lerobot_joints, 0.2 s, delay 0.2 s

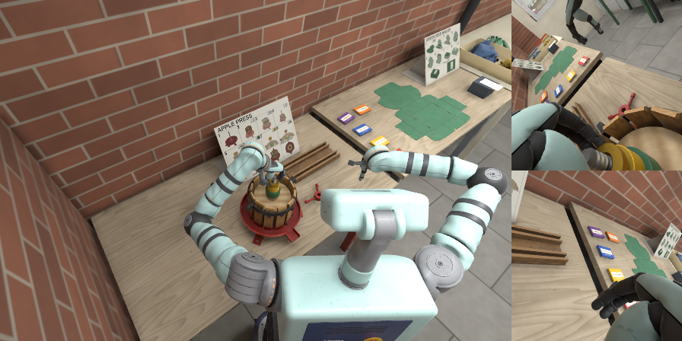R joints 105 71 -91 116 92 -93 123, 530 -218 243, 0 0 -100, 92 -38 0, 59, tips 13 3 104, 18 75 105, 4 75 105. L joints 55 44 -16 114 112 -114 36, 475 134 255, 0 0 -100, -50 87 0, 33, tips 14 -15 104, 17 -61 106, 4 -60 105. Torso joints 220. Base. Camera -179 249 1092, 64 -4 -76, -3 -100 3
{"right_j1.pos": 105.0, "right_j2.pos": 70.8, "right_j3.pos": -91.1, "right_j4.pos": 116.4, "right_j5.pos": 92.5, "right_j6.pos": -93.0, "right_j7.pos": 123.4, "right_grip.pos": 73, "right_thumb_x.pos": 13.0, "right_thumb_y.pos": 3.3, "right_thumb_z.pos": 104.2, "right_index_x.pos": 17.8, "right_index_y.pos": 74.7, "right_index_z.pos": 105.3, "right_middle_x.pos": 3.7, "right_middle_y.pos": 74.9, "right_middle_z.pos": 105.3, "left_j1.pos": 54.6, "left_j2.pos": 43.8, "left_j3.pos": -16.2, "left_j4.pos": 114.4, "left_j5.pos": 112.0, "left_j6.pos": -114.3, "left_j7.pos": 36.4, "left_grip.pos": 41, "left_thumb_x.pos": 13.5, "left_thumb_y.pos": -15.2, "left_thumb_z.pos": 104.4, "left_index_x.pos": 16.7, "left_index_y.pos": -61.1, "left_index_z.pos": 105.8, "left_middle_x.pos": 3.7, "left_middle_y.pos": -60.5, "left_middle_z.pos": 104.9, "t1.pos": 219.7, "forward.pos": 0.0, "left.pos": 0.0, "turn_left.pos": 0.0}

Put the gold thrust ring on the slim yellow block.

{"right_j1.pos": 105.0, "right_j2.pos": 70.8, "right_j3.pos": -91.1, "right_j4.pos": 116.4, "right_j5.pos": 92.5, "right_j6.pos": -93.0, "right_j7.pos": 123.4, "right_grip.pos": 73, "right_thumb_x.pos": 13.0, "right_thumb_y.pos": 3.1, "right_thumb_z.pos": 104.2, "right_index_x.pos": 17.8, "right_index_y.pos": 74.9, "right_index_z.pos": 105.3, "right_middle_x.pos": 3.7, "right_middle_y.pos": 75.1, "right_middle_z.pos": 105.3, "left_j1.pos": 53.6, "left_j2.pos": 43.2, "left_j3.pos": -16.4, "left_j4.pos": 114.4, "left_j5.pos": 110.8, "left_j6.pos": -113.9, "left_j7.pos": 35.5, "left_grip.pos": 22, "left_thumb_x.pos": 13.9, "left_thumb_y.pos": -29.0, "left_thumb_z.pos": 101.8, "left_index_x.pos": 16.3, "left_index_y.pos": -49.7, "left_index_z.pos": 103.4, "left_middle_x.pos": 3.4, "left_middle_y.pos": -54.9, "left_middle_z.pos": 104.2, "t1.pos": 219.7, "forward.pos": 0.1, "left.pos": -0.1, "turn_left.pos": 0.0}
